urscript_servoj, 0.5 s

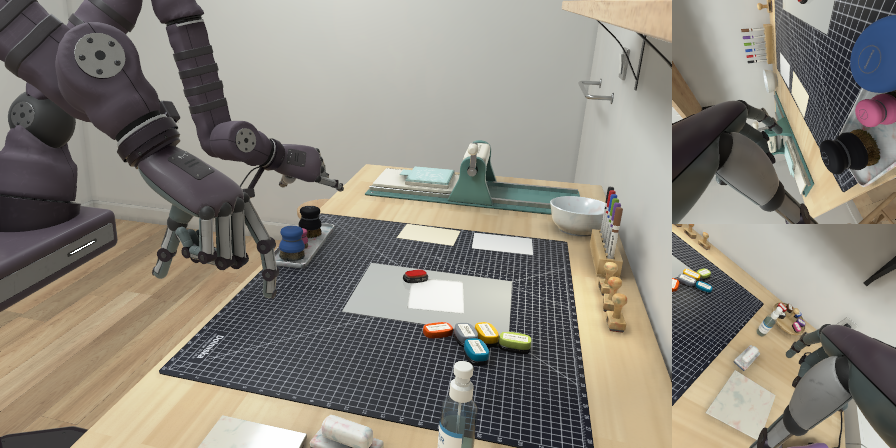R joints -32 18 -27 117 -53 17 50, 622 -195 234, 0 0 -100, 100 0 0, 82, tips 15 -25 137, 15 109 141, 6 35 82, -9 31 76, -23 31 68. L joints 4 23 -29 137 -151 55 99, 491 510 128, -8 83 -55, -99 -10 0, 82, tips 15 25 137, 15 -109 140, 6 -35 80, -9 -32 70, -22 -32 63. Torso joints 490. Camera 930 -747 527, -27 90 -35, 96 29 1
servoj([-0.5665, 0.3202, -0.4638, 2.0503, -0.9288, 0.3014, 0.8798]) # right
rq_move(72) # right
set_thumb([0.015, -0.025, 0.137]) # right
set_index([0.015, 0.109, 0.141]) # right
set_middle([0.006, 0.035, 0.082]) # right
set_ring([-0.009, 0.031, 0.076]) # right
set_little([-0.023, 0.031, 0.068]) # right
servoj([0.0658, 0.4009, -0.5098, 2.3872, -2.6383, 0.9649, 1.7315]) # left
rq_move(72) # left
set_thumb([0.015, 0.025, 0.137]) # left
set_index([0.015, -0.109, 0.140]) # left
set_middle([0.006, -0.035, 0.080]) # left
set_ring([-0.009, -0.032, 0.070]) # left
set_little([-0.022, -0.032, 0.063]) # left
set_torso([0.490])

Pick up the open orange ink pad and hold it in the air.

servoj([-0.3421, 0.3239, -0.2157, 2.0083, -0.6572, 0.2395, 0.7053]) # right
rq_move(125) # right
set_thumb([0.015, -0.007, 0.140]) # right
set_index([0.015, 0.091, 0.141]) # right
set_middle([0.006, 0.035, 0.080]) # right
set_ring([-0.009, 0.032, 0.071]) # right
set_little([-0.022, 0.032, 0.063]) # right
servoj([0.0751, 0.3802, -0.4779, 2.3197, -2.7000, 0.7915, 1.6896]) # left
rq_move(125) # left
set_thumb([0.015, 0.007, 0.139]) # left
set_index([0.015, -0.091, 0.141]) # left
set_middle([0.006, -0.035, 0.081]) # left
